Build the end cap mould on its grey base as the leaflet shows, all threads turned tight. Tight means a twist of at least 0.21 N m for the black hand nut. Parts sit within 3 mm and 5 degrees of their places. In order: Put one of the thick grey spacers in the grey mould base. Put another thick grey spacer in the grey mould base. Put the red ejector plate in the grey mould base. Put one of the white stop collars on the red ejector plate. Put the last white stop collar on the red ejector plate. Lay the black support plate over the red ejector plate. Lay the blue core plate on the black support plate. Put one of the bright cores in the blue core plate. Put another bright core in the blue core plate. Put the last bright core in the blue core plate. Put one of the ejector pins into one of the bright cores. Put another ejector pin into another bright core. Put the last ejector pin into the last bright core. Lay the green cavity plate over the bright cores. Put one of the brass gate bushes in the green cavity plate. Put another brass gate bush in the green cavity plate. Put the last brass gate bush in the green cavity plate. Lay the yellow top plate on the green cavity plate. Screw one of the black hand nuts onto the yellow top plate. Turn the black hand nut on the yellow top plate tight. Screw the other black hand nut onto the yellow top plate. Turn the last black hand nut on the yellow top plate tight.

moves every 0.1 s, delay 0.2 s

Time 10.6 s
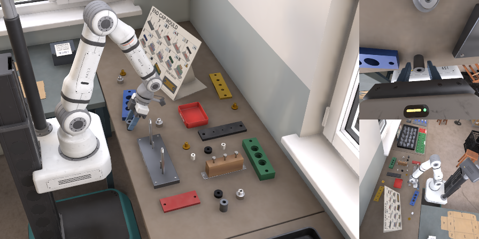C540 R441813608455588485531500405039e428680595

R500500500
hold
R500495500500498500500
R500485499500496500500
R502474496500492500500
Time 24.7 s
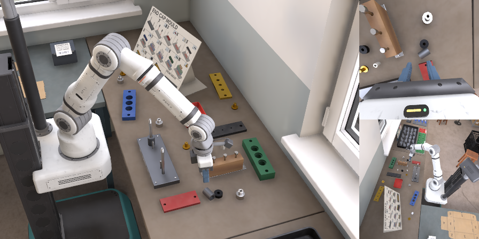C540 R518796519510599501509500400039e443687553

R503504500499517492500
R502503499498517492500
R502503499498517492500
R502503499498517493500
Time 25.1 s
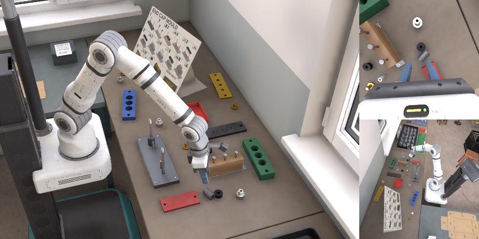C540 R519798519522598496483500401039e440686554

R502504498497517493500
R501504498496517493500
R500503498496517493500
R501503497496516494500
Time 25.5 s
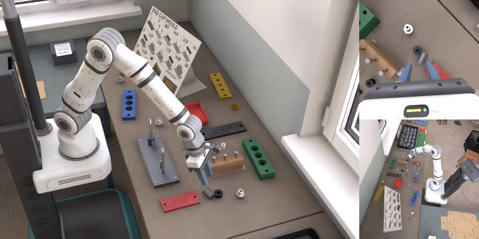C540 R520799519530594486459500409039e438684556

R501503497496515494500
R500503498497514495500
R500503498497513495500
R500503498496512496500
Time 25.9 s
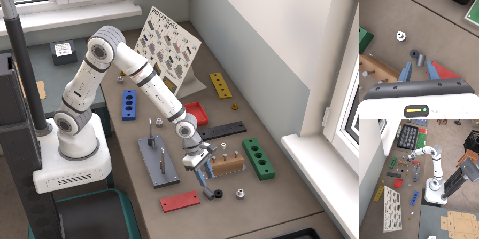C540 R521801518534590474440500420039e438684558

R500503498496512496500
R500503498496512496500
R499503498496511497500
R500502498496509497500
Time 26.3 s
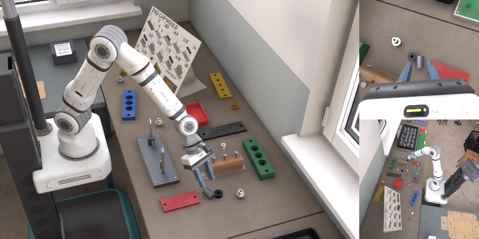C540 R521802517534587463427500432039e440684560

R500501498498506498500
hold
hold
hold
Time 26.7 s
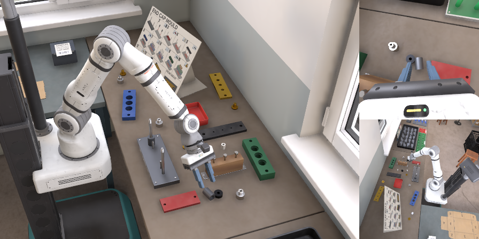C540 R521803516533584457420500440039e442685561

R500507501
R499515502
R500522502500499500500
R500524502
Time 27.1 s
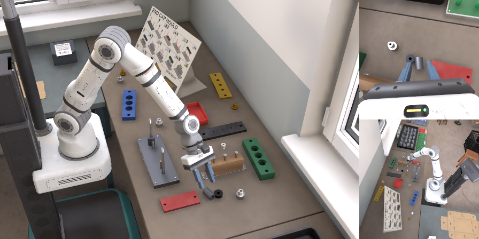C540 R520805517532584457420500440039e443686561

R500521501
R500515500
R500508500
hold
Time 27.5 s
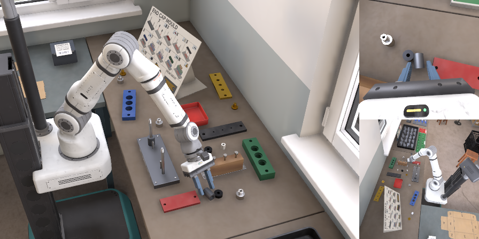C540 R521814517533584457420500440039e448690559

hold
hold
hold
R500499500499500500461
hold
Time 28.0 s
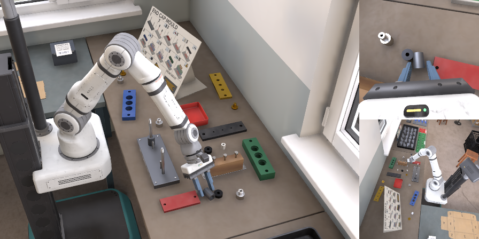C540 R520815517533584457420500440039e450691559

R499500500500500500500
hold
hold
hold
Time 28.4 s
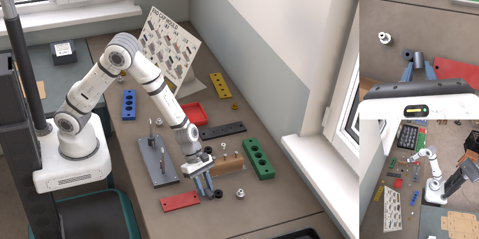C540 R520815517533584456420500440027e450691559

R500498500
R500488500
R500477500
R499473500502501501500
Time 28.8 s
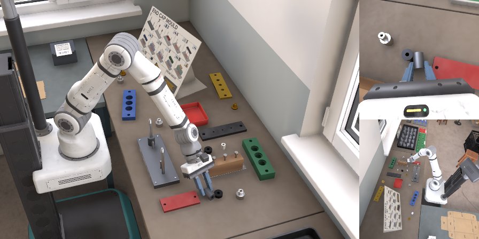C540 R520815517533584457420500440027e450690559

R499475500504501503500
R498479502506501505500
R495482504508502506500
R492481505511503508500
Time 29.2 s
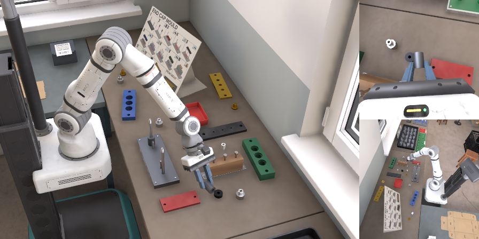C540 R520804517530586459420500441027e443686560

R489480506513503509500
R487480508515503510500
R486481510516504510500
R485482510517504510500
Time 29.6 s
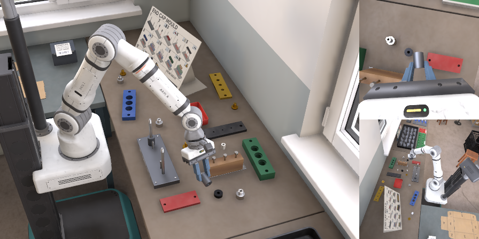C540 R516796519518595473417499444027e438683560

R483483510517504510500
R483484510517504510500
R483485510516504510500
R482485510516504509500
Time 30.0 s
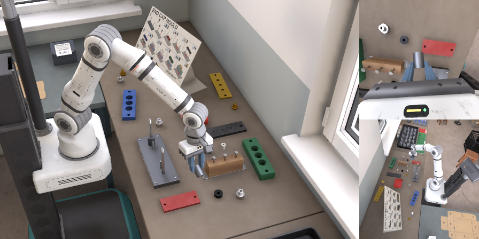C540 R509789524502600496414500449027e436683558

R482485510517504509500
R482485509517504509500
R482485509517504509500
R482485510517504509500
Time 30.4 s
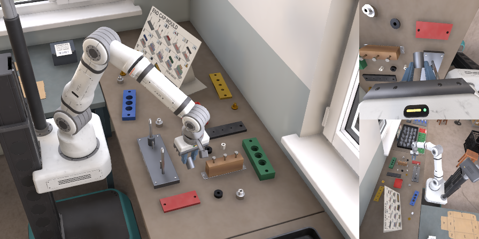C540 R502783528490597521411500454027e435683555

R482484510517504508500
R482484510517504508500
R482483509517503508500
R482482510518503507500
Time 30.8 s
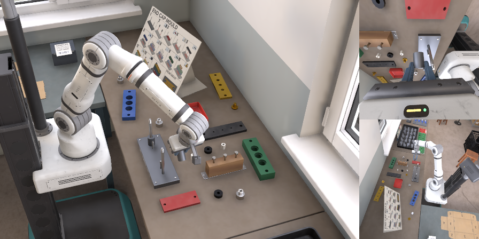C540 R495776532480587545409500460027e436684550

R481482510518504507500
R478483511518504507500
R478486511517503507500
R482495509514503505500
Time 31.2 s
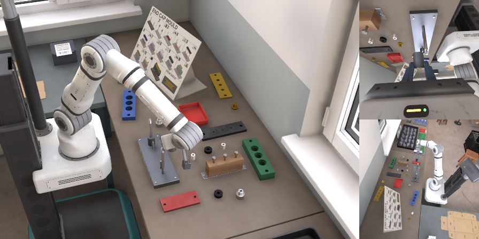C540 R486769537475570567406500465027e435685547

R489503506510502504500
R495504502506501502500
hold
R499500500
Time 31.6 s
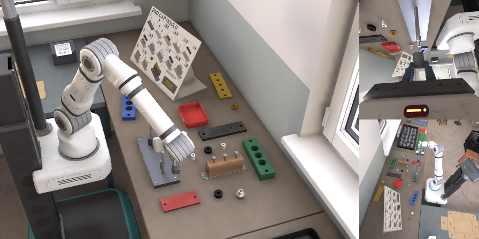C540 R480768540473555579405500468027e434686543

hold
R500501500
R499506500499500500500
R498511500
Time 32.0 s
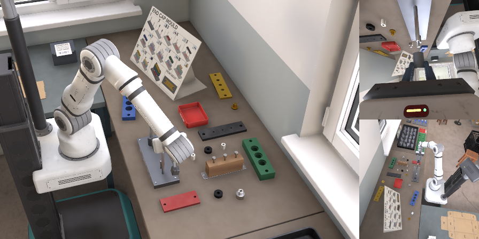C540 R480768540473554580405500468027e435687543

R498512500
R499512500
R500515500
R500520500
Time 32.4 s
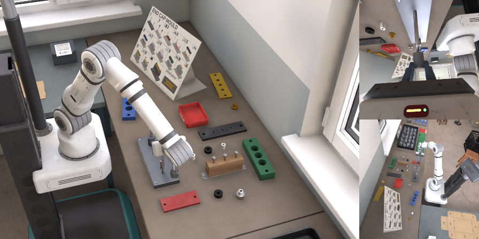C540 R479772540473555579405500468027e436687542

R500528499
R500534499
R500538500
R500539500
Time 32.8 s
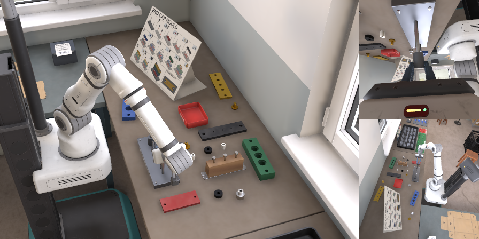C540 R479782540473555579405500468027e439690539

R500538499
R500535499
R500527499
R500518499
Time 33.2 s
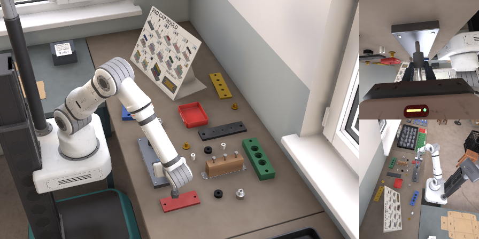C540 R479799540473555579405500468027e446697533

R500509499
hold
hold
R500501499499500500515
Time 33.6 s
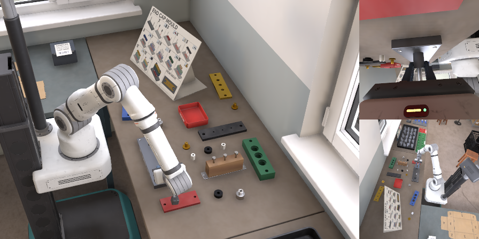C540 R479805540473555579405500468027e450702531

hold
hold
hold
hold
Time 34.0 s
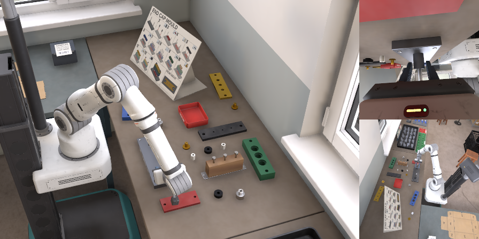C540 R479806540473555579405500468041e450702531

hold
R500494500
R500483500
R501472500499502500500
R502467499497505499500
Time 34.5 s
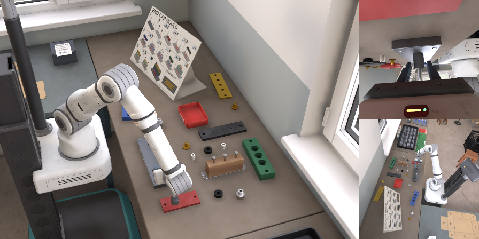C540 R479805540473555579405500468042e449701531

R504471495495509498540
R507480491492513498500
R510489488491516499500
R511494487490516499500
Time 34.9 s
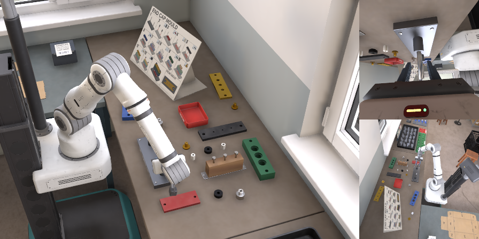C540 R480793539480559578403500475044e442693536

R510496486490516499500
R510497486489516500500
R509497486489517501500
R509498486490517501500
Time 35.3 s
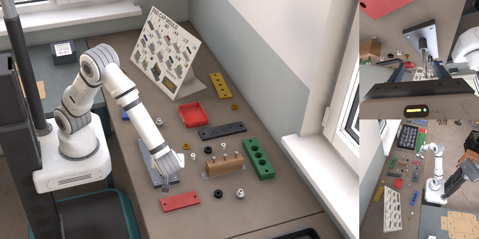C540 R484789533499570571400500498080e434688539

R508498485490516502500
R508499485490516503500
R508499486490516503500
R508499486490516503500
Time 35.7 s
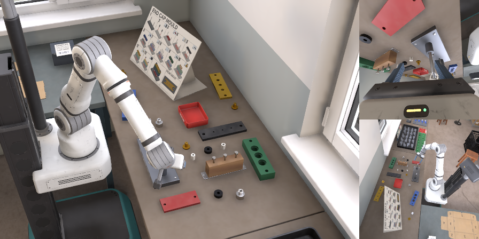C540 R488788527513580558403500522082e428684543

R507499486490516504500
R507500486491516505500
R507501486491516506500
R507502486491516506500
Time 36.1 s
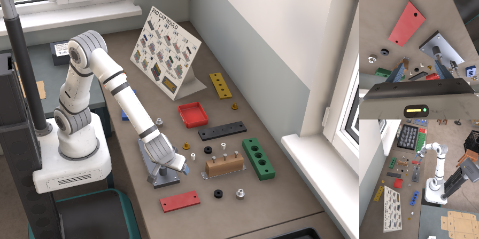C540 R492788521521588542411500545082e425681547

R506503486491516506500
R505505486492516507500
R505508487493516507500
R504510488493517508500
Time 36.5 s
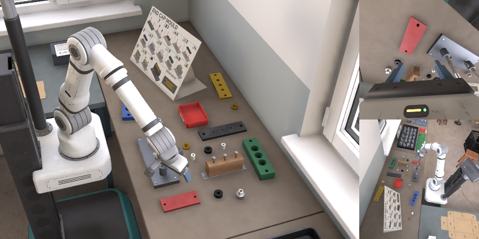C540 R494789515521594525424500565082e424680550

R502512490493517508500
R501514492494516509500
R500515494494516509500
R500516495495516509500
